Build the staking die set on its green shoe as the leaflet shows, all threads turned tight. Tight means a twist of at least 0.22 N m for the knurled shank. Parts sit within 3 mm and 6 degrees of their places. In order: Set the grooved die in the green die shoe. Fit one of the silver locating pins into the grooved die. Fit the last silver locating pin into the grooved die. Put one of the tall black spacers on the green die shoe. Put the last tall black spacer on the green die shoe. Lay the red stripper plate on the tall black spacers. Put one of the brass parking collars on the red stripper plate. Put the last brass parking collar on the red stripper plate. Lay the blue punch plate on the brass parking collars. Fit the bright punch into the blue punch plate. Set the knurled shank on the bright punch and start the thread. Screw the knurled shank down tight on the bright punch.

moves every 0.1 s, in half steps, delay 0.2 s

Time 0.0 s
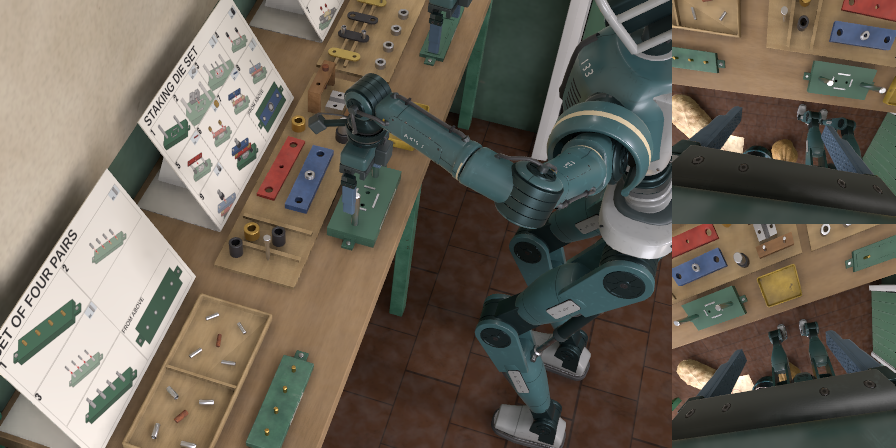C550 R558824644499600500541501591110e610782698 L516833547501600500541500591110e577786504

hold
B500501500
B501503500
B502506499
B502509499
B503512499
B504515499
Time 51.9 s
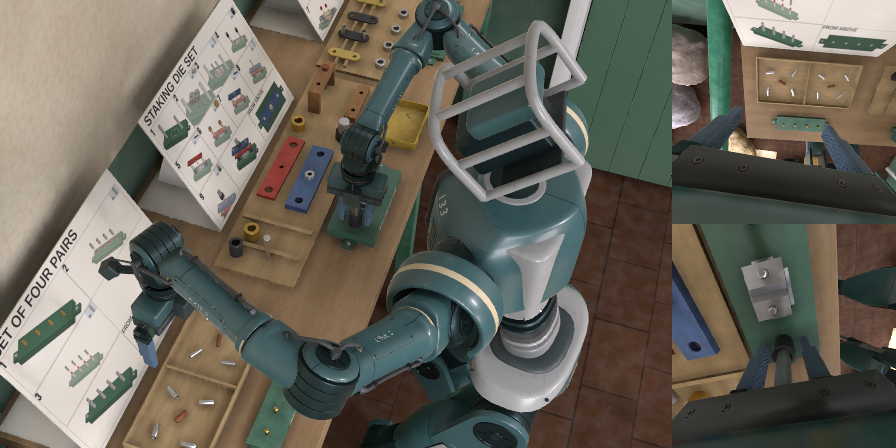C550 R515890578499600499595501468042e554813639 L440833469501600500546500589110e498786422

R500430500
R498412500
R490408497
R475418494500500500504
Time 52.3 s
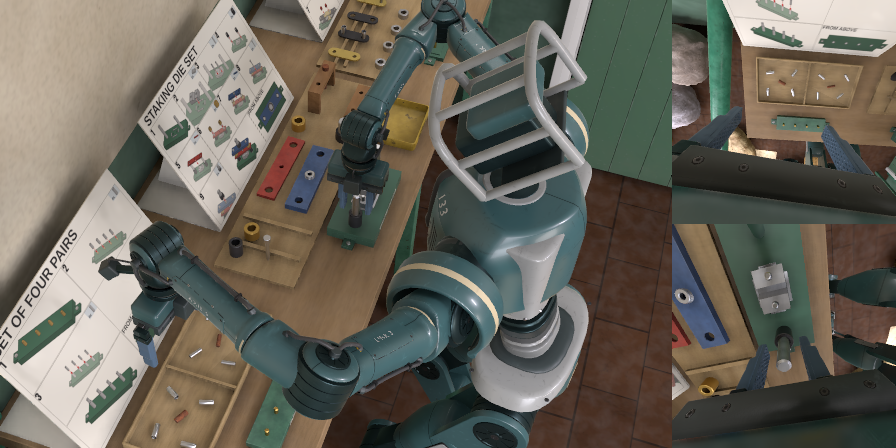C550 R515876578499600499595501468042e557807639 L440833469501600500546500589110e498786422

R444446485e469472469
R415476476502500498500e443484453
R401500471e430500443
R397514470
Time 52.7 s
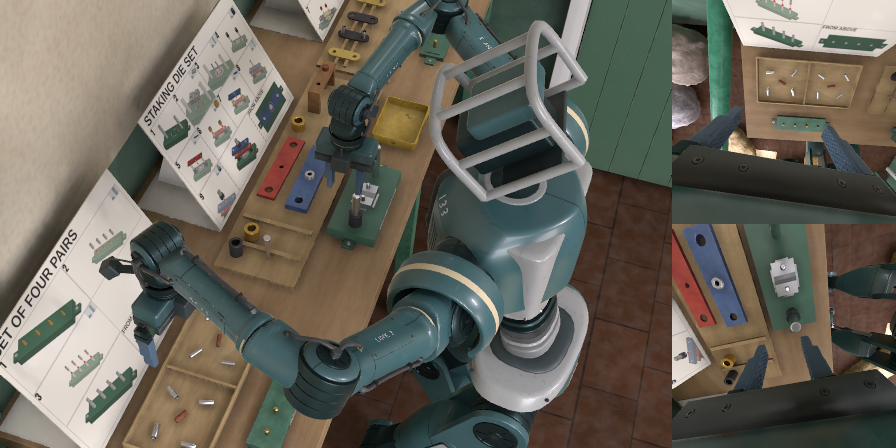C550 R504863574499600500595501468046e551801633 L440833469501600499546500589110e498786422

R397518470
R397520472
R397522470
R399524472
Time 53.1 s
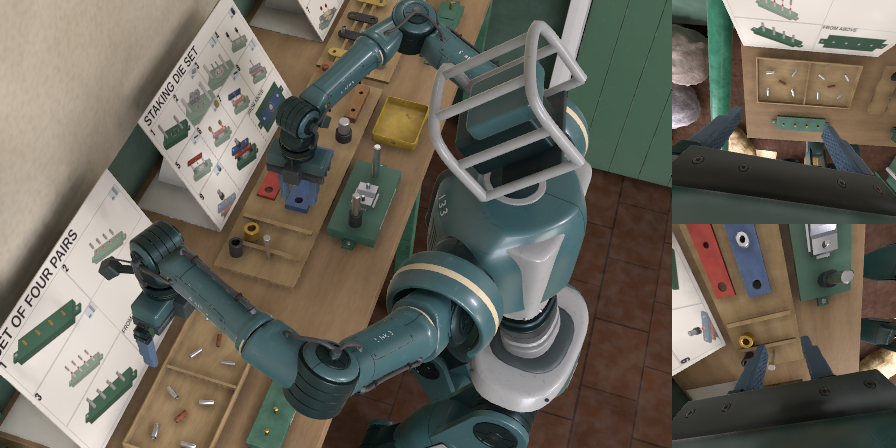C550 R481866568500600500595500468046e536804619 L440833469501600499546500589110e498786422

R409526475
R424530479
R438540484502500502500
R453550489
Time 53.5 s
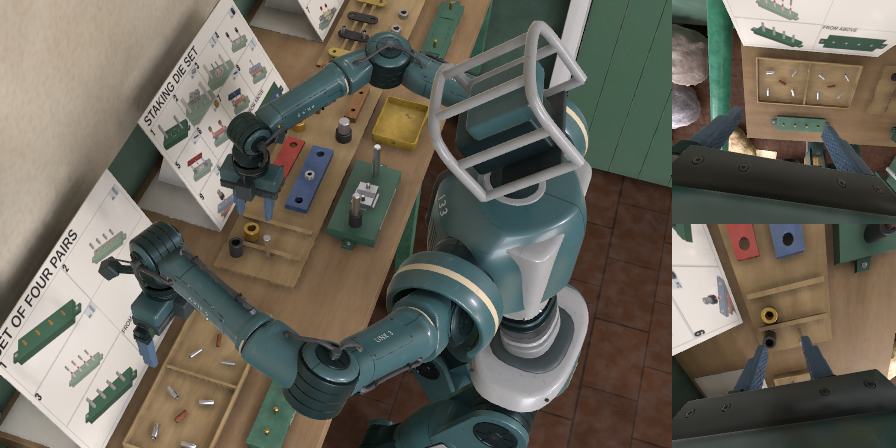C550 R462871562501600499595499468046e525811602 L440833469501600499546500589110e498786422

R473552495
R490544499
R498524500
hold
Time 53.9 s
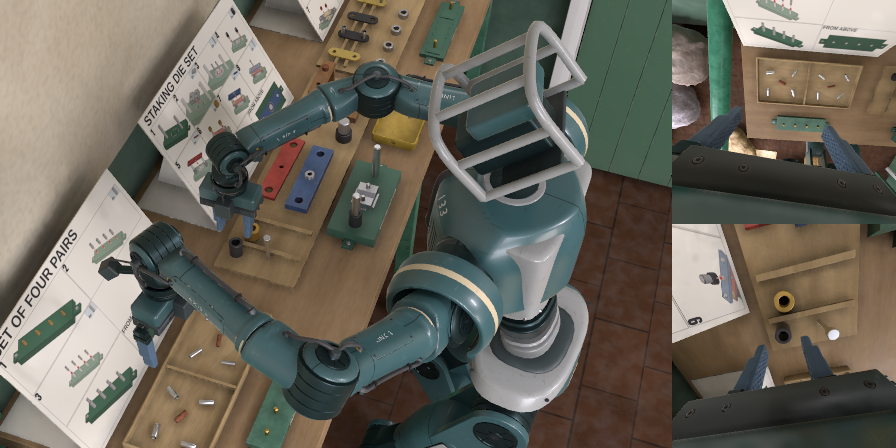C550 R455881560500600500595500468046e522818594 L440833469501600499546500589110e498786422

R500502502
hold
hold
hold
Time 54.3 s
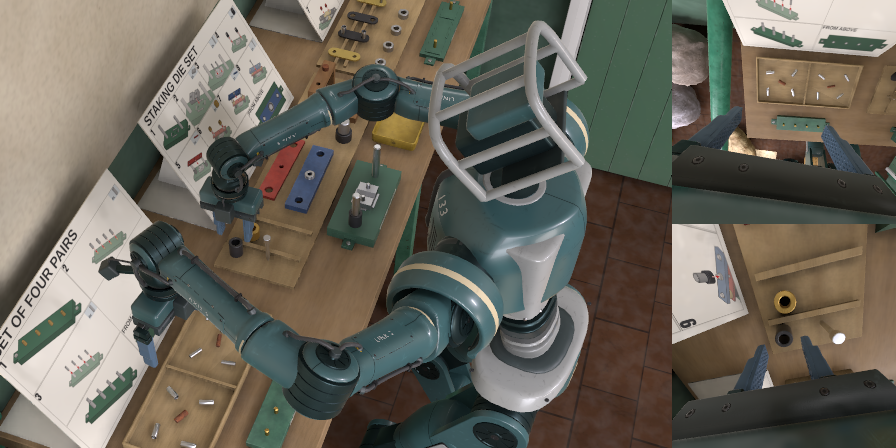C550 R455883561500600500595500468046e522819594 L440833469501600500546500589110e498786422

R500514498
R500530498
R500540498
R500540498
R500534500
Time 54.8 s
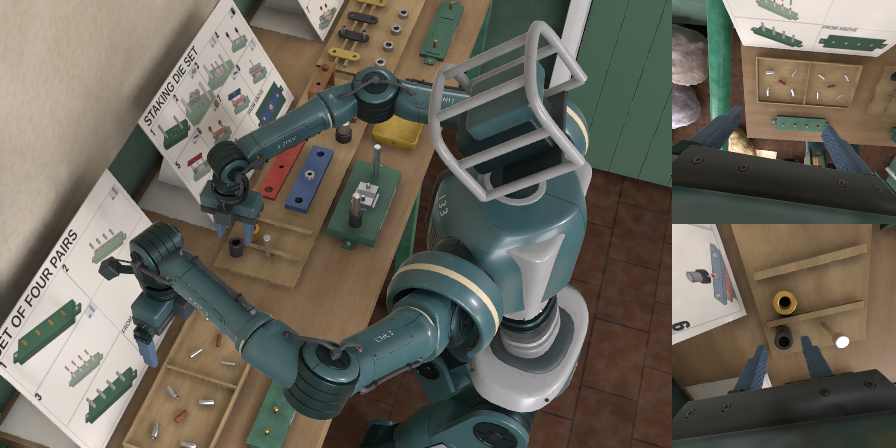C550 R455887560500600500595500468046e522822593 L440833469501600500546500589110e498786422

R500524500
hold
R500502500
R500500500500500500460
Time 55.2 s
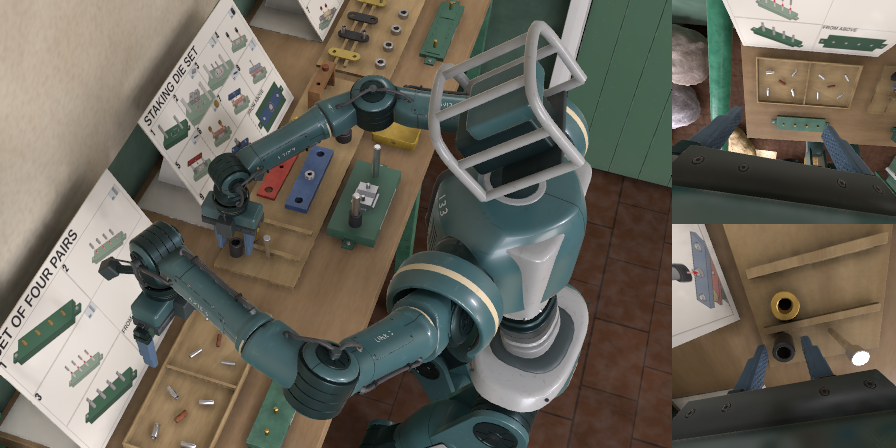C550 R455893560500600500595500468046e522825593 L440833469501600500546500589110e498786422

R500500500500500500460
R500500500500500500460
R500500500500500500467
hold
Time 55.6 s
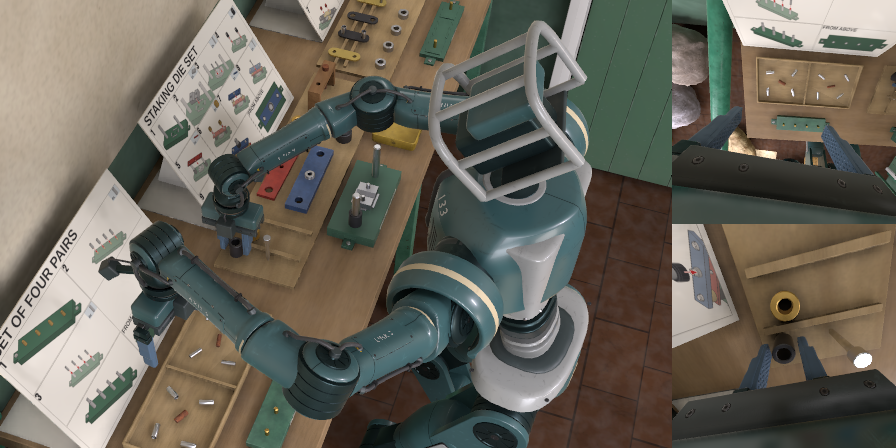C550 R455893560500600500595500468029e522825593 L440833469501600500546500589110e498786422

hold
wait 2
R502480500
R507460505
R526442520
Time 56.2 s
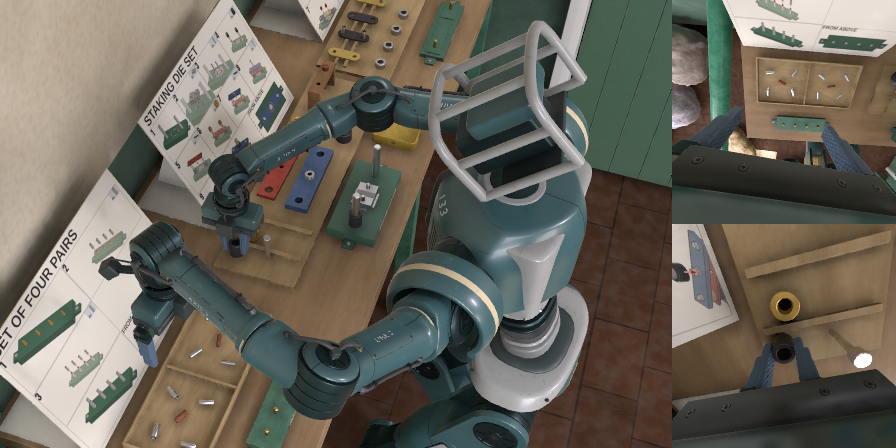C550 R455892560500600500595500468027e522824593 L440833469501600500546500589110e498786422

R550436535
R569442550
R582456558
R586468562e561460592
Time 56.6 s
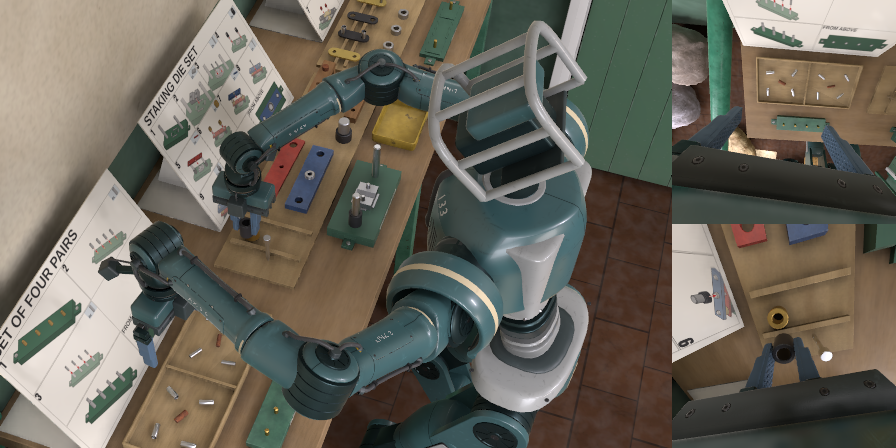C550 R465879567499600501595501468027e527814608 L440833469501600500546500589110e498786422

R588470562
R590472562
R589472564
R589472564
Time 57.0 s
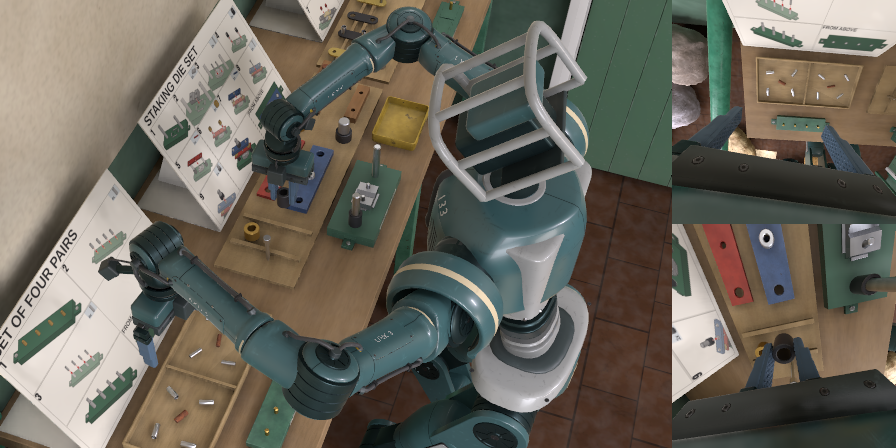C550 R484873580499600501595501468027e542807627 L440833469501600500546500589110e498786422

R589472564
R588472562
R588472562
R588474562e603492542
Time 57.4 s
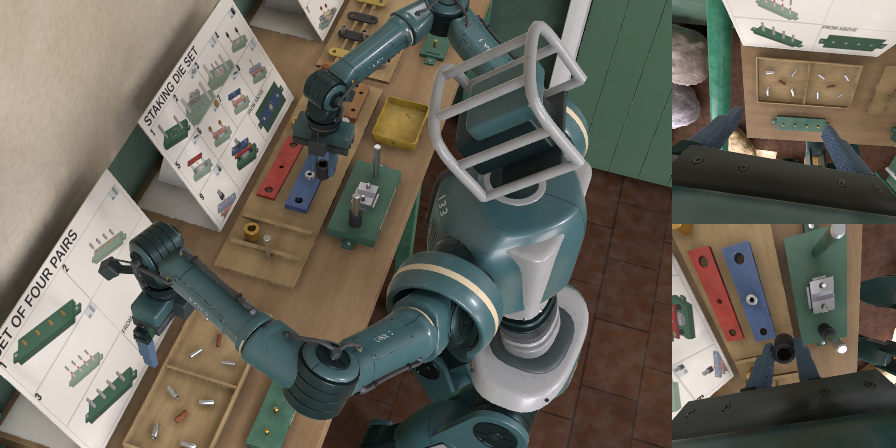C550 R503867594499600501595501468027e561804641 L440833469501600500546500589110e498786422

R584476560
R573484553
R560494542
R541508528
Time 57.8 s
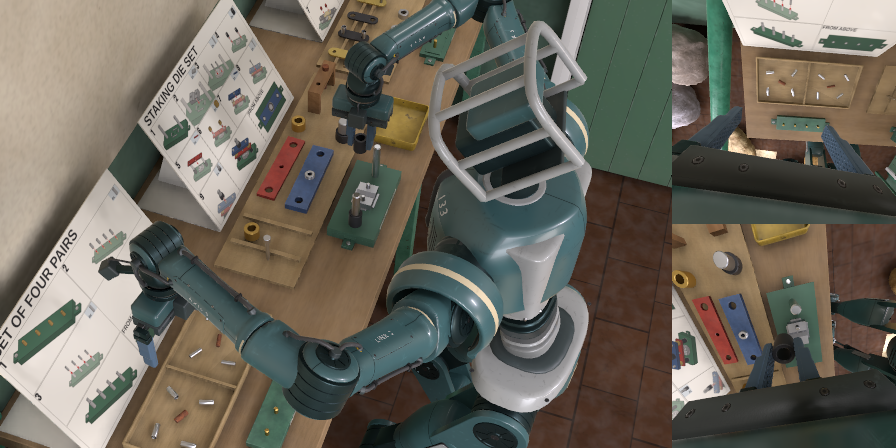C550 R520862606499600501595501468027e583804649 L440833469501600500546500589110e498786422

R521518514
R507514505
hold
R500500500
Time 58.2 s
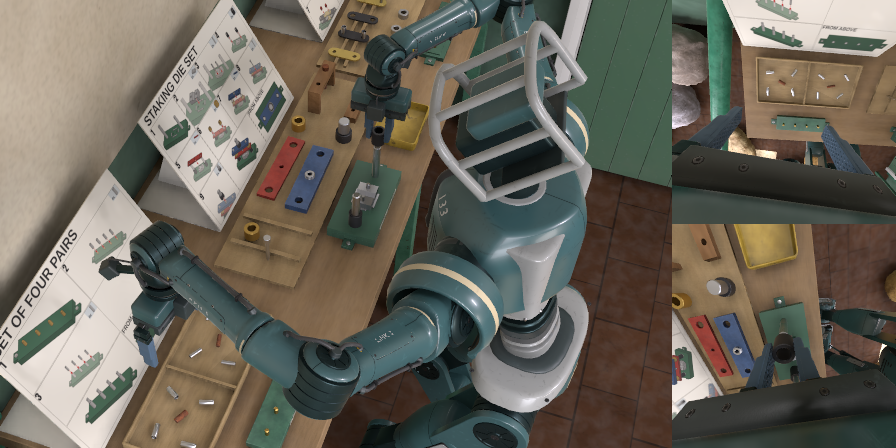C550 R526864610500600501595501468027e590807650 L440833469501600500546500589110e498786422

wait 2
R500504500
R500508502
R500508502
R500508500
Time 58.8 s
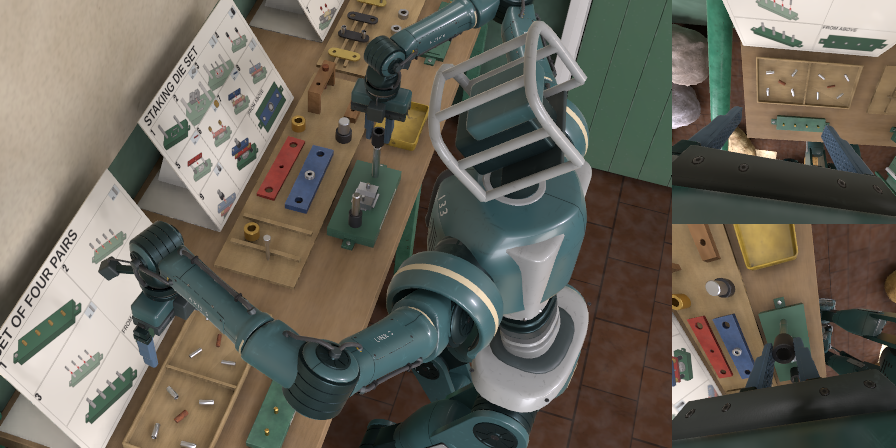C550 R526865611500600501595501468027e590807651 L440833469501600500546500589110e498786422

R500510500
R500510500
R500512500
R500518500
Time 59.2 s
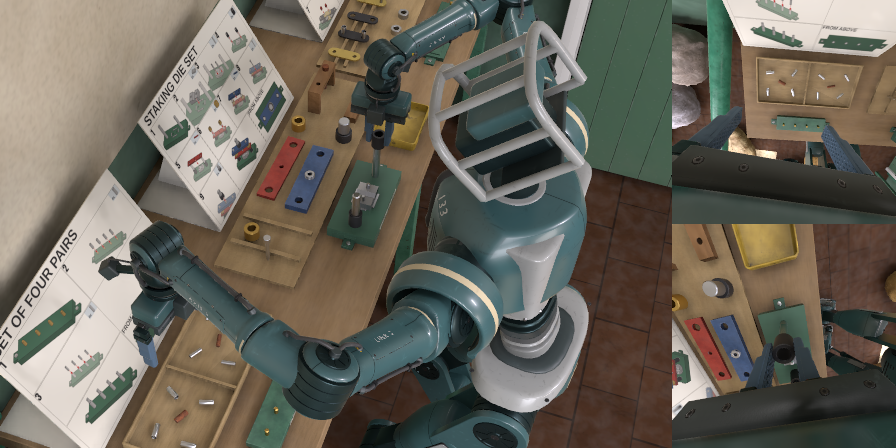C550 R526867611500600501595501468027e590808651 L440833469501600500546500589110e498786422

R500530500498500500500
R500542500
R502546500
R502548500e494510501
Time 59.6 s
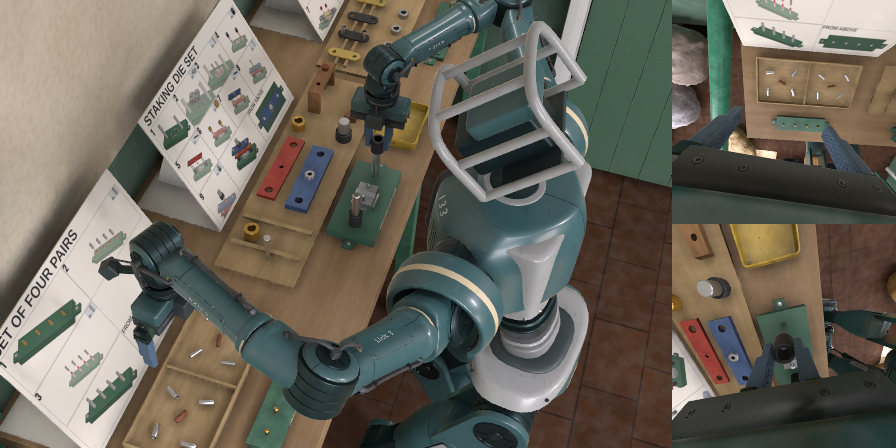C550 R526873611499600500595501468027e589811651 L440833469501600500546500589110e498786422

R500548500
R500546500
R500538500
R502530500
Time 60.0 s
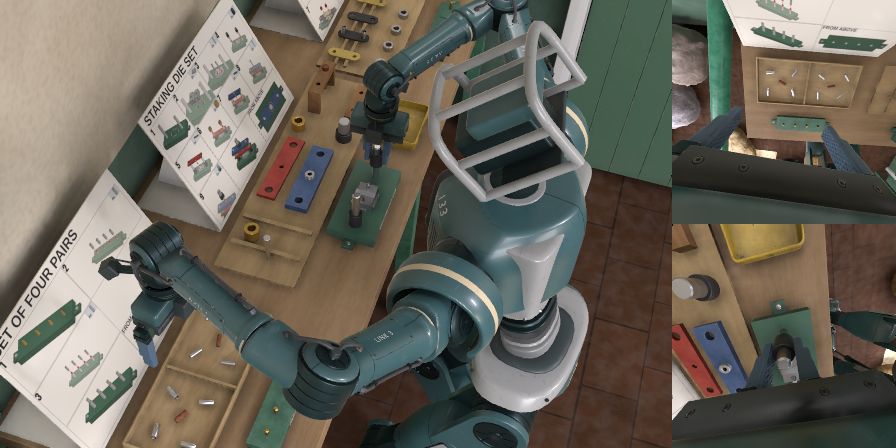C550 R526883611499600500595501468027e588814651 L440833469501600500546500589110e498786422

R500522500
R500516500
hold
hold
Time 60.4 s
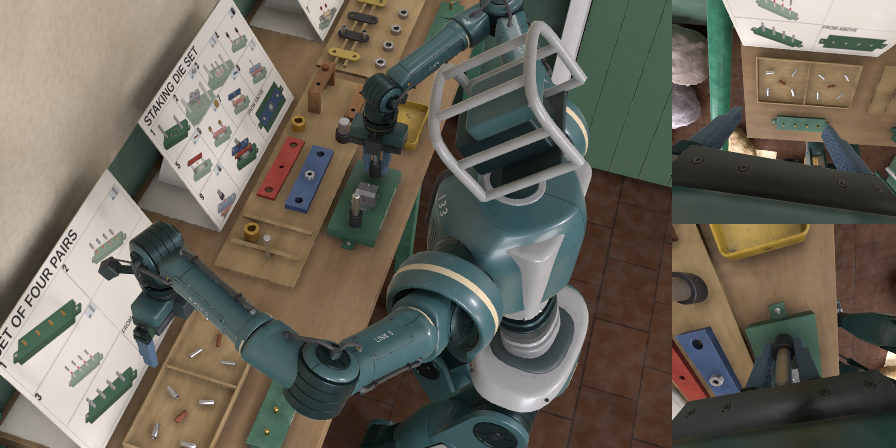C550 R526889611499600500595501468027e587816651 L440833469501600500546500589110e498786422

hold
R500504500500500500515
hold
hold
hold
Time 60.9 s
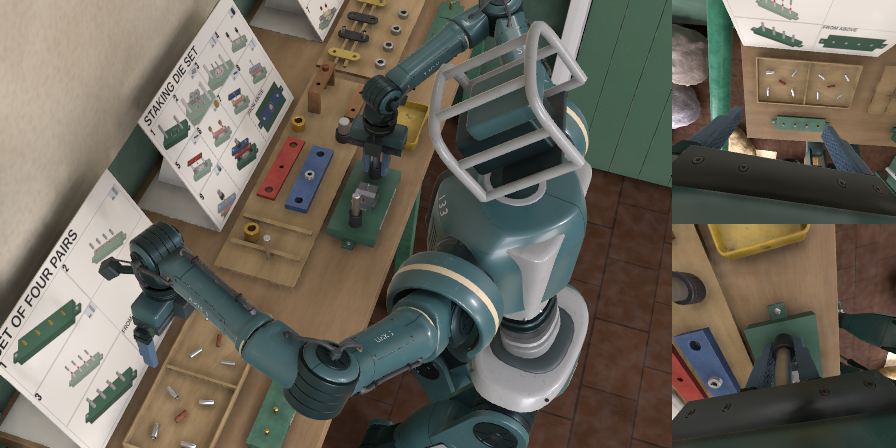C550 R526890611499600500595501468034e587816651 L440833469501600500546500589110e498786422

hold
hold
R500480500
R500456500
R500428500
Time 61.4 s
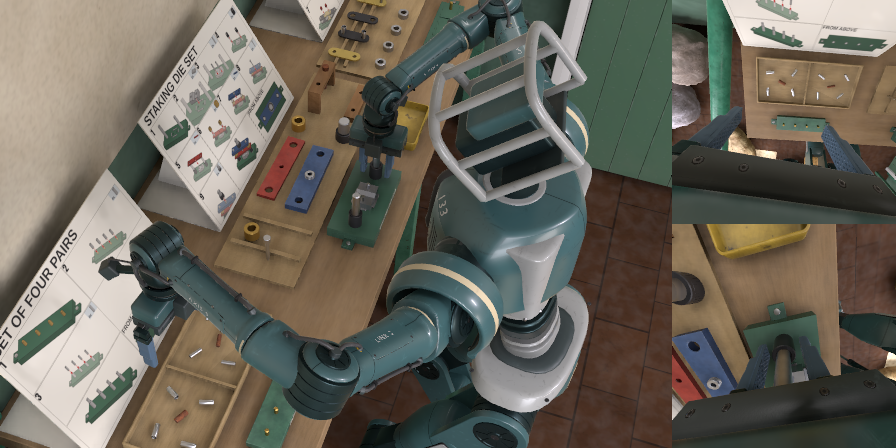C550 R526890611499600500595501468042e587816651 L440833469501600500546500589110e498786422

R498410502
R490410503e501462494
R476426504500502500516e485466491
R446458507e459478490
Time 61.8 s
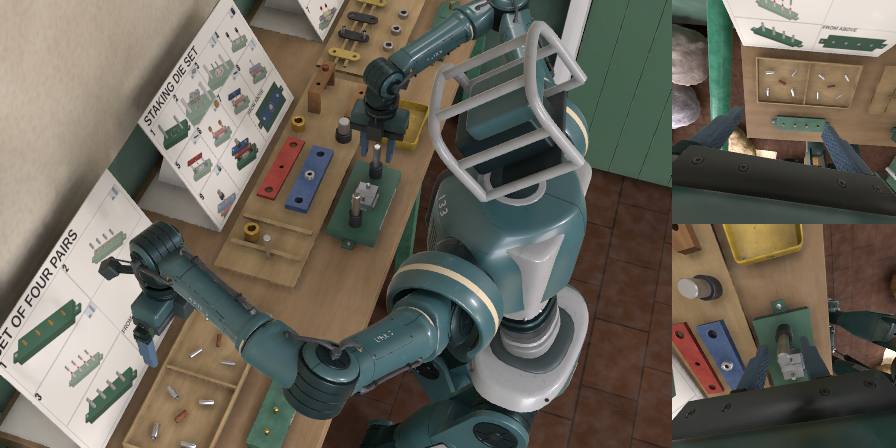C550 R526873611499600500595501468042e589809651 L440833469501600500546500589110e498786422

R419494510e430488485
R403522511e418496480
R401536514500502498500
R401542516
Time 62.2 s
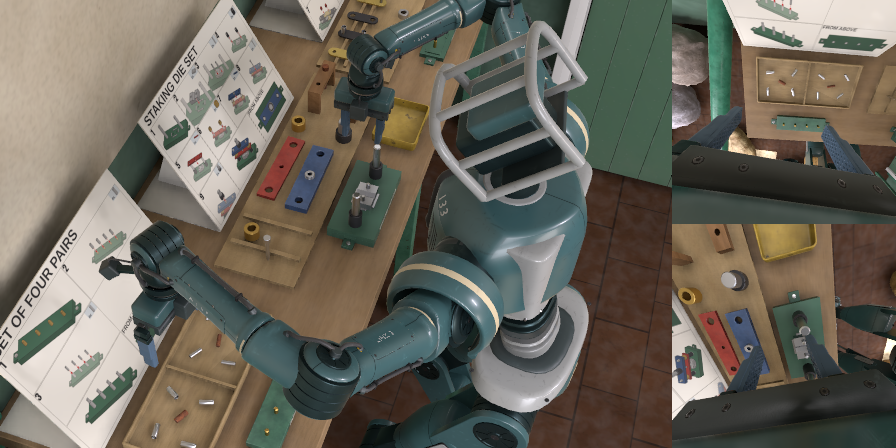C550 R513866613499600500595501467058e576806648 L440833469501600499546500589110e498786422

R401542514
R407542513
R415542512
R427542511502502502500
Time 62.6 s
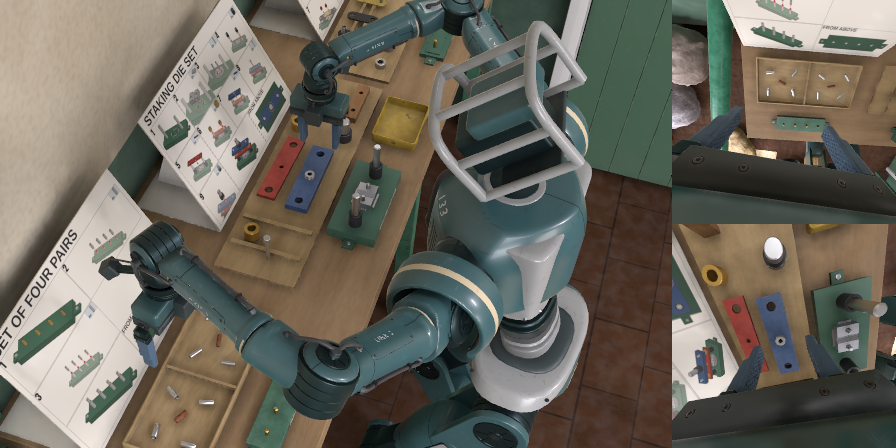C550 R491875615501600499594499467058e559811641 L440833469501600499546500589110e498786422

R442542508
R466540505
R486536503
R496522502
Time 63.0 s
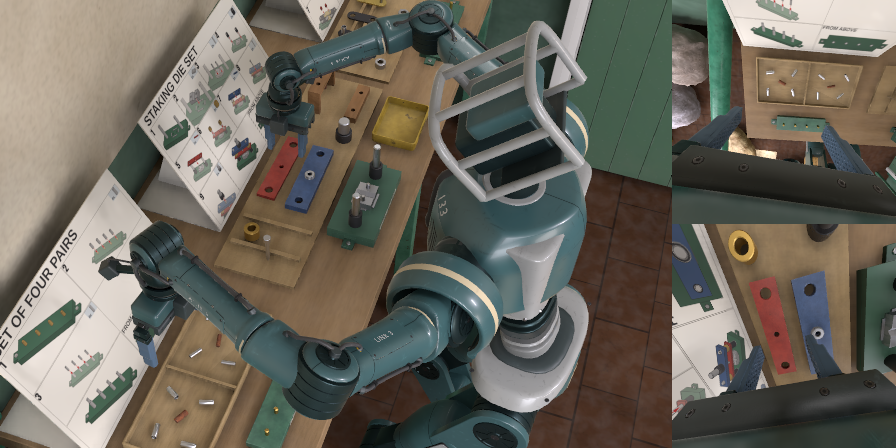C550 R477883617501600500594499466058e548816635 L440833469501600499546500589110e498786422

hold
hold
R500500500
R500502500
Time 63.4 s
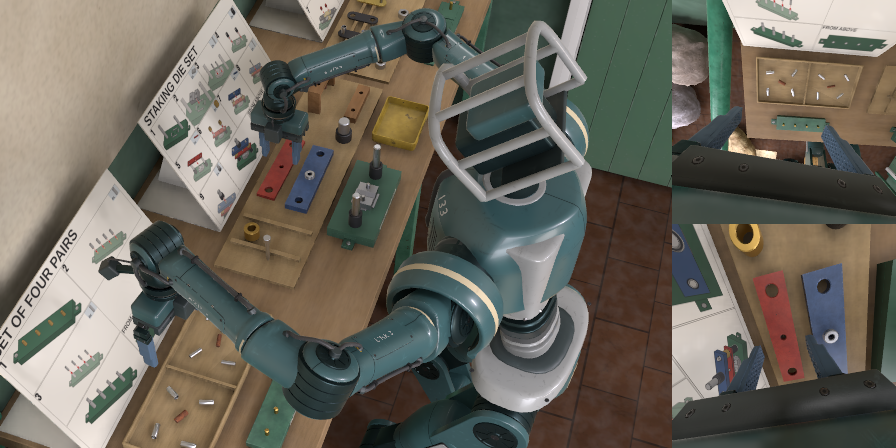C550 R476887618500600500594500466058e548818634 L440833469501600500546500589110e498786422

R500514500
R500526500
R500534502
R500536502
R500528500
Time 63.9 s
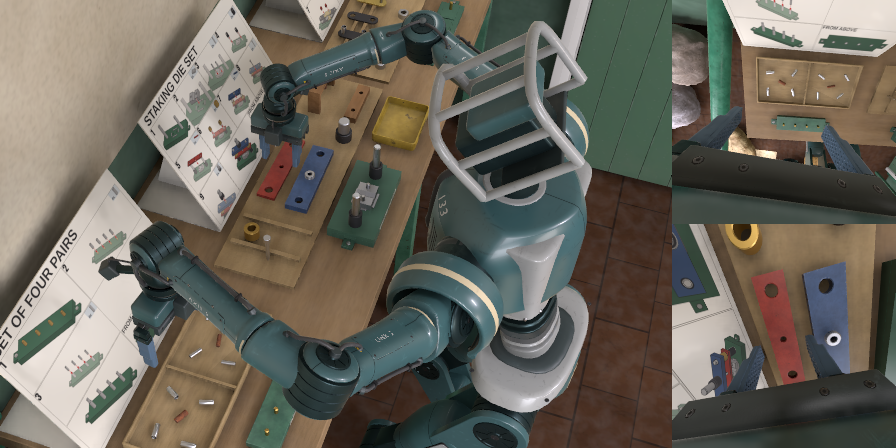C550 R476891618500600500594500466058e547820634 L440833469501600500546500589110e498786422

R500518498
R500508500
hold
R500500500
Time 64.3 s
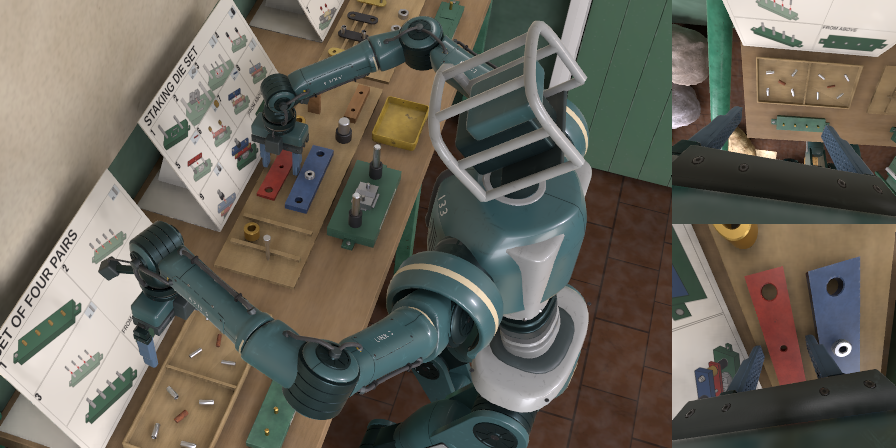C550 R476896618500600500594500466058e547823634 L440833469501600500546500589110e498786422

R500500500498500500460
R500500500498500500460
R500500500500500500460
R500500498500500500460
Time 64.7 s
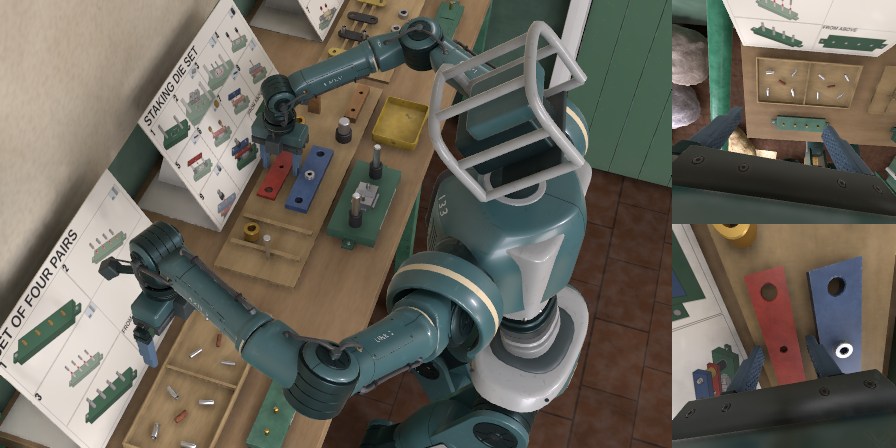C550 R476896618500600500594500466052e547823634 L440833469501600500546500589110e498786422

R500500498500500500460
hold
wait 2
R500484500
R502464498
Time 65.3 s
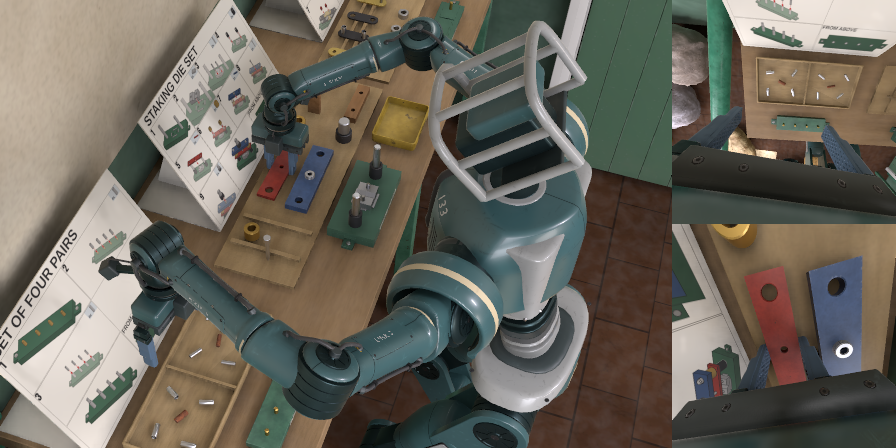C550 R476897618500600500594500465040e547823634 L440833469501600500546500589110e498786422

R512436495
R525418488e524450516
R544418478e536448523
R563430468e545454526
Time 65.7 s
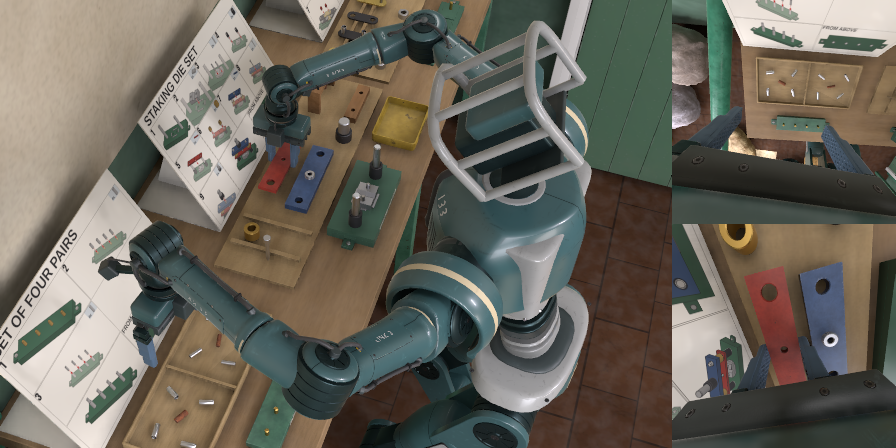C550 R479885616500600500594500466040e550816636 L440833469501600499546500589110e498786422

R577446460
R582456458500498500500
R584462456
R586464455
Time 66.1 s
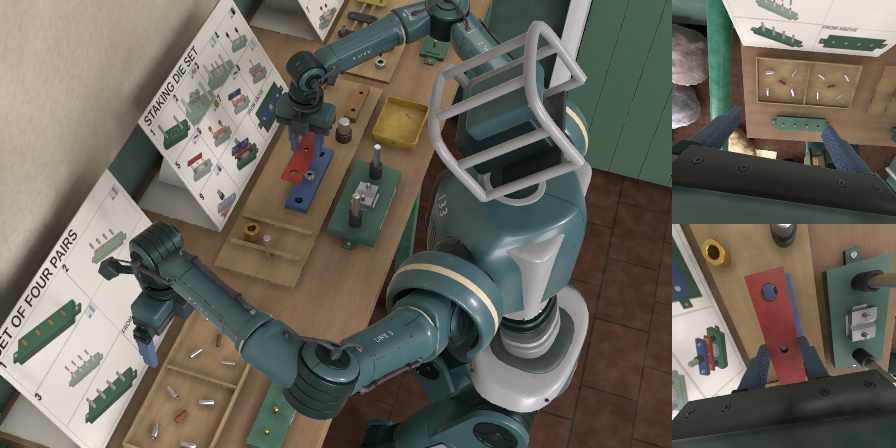C550 R494873608499600500594501466040e561808642 L440833469501600500546500589110e498786422

R582466456
R576470458500498500500
R567480465e533484509
R557490470e527490507
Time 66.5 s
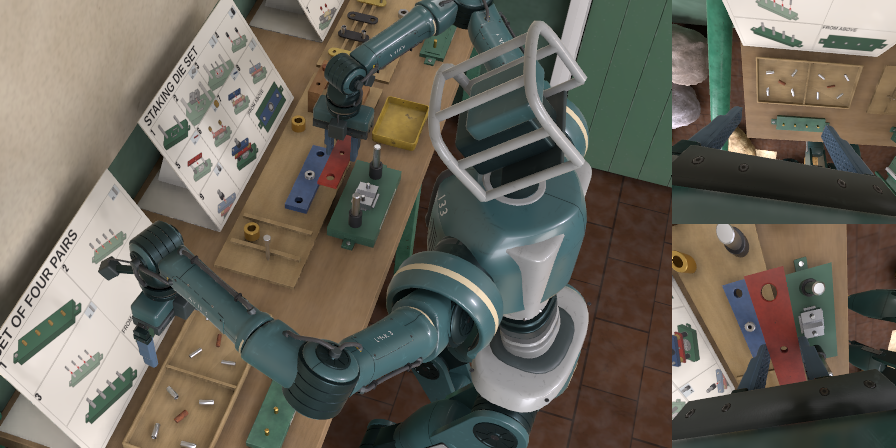C550 R512866599499600500594501467040e571805645 L440833469501600500546500589110e498786422

R536504480e515498505
R517514490e504502502
R506512495
hold
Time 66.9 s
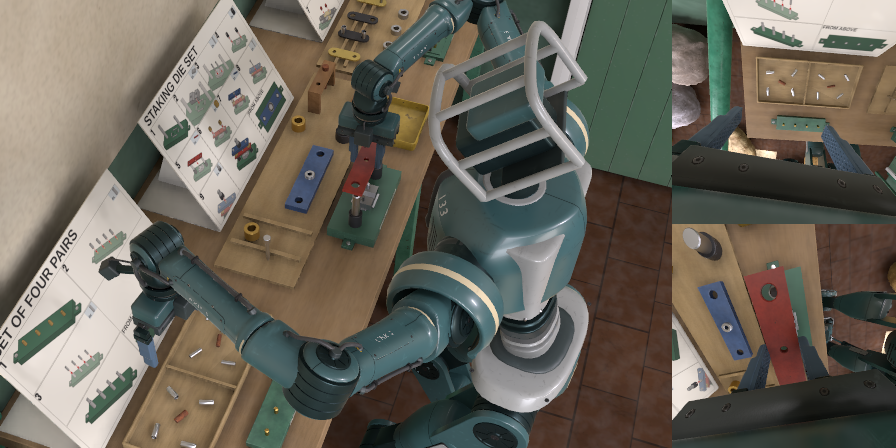C550 R520867595499600500594501467040e574804646 L440833469501600500546500589110e498786422

hold
hold
R500502500
R500506500500498500500
R502508500
